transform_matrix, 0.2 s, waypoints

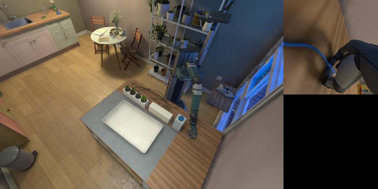R 789 -116 820, 23 -46 -86, 90 44 1, 3, tips 18 33 106, 18 60 108, 7 43 74. Base. Camera 1270 -690 2159, -63 6 -77, 8 100 2
matrix: -0.375 0.897 0.232 0.789 0.770 0.441 -0.460 -0.116 -0.515 0.006 -0.857 0.820; gripper: 0.003; thumb: 0.018 0.033 0.106; index: 0.018 0.060 0.108; middle: 0.007 0.043 0.074
base: 0.000 0.000 0.000

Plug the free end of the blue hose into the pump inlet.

matrix: -0.378 0.897 0.229 0.788 0.769 0.442 -0.462 -0.116 -0.515 0.002 -0.857 0.818; gripper: 0.004; thumb: 0.018 0.032 0.106; index: 0.019 0.058 0.108; middle: 0.007 0.044 0.074
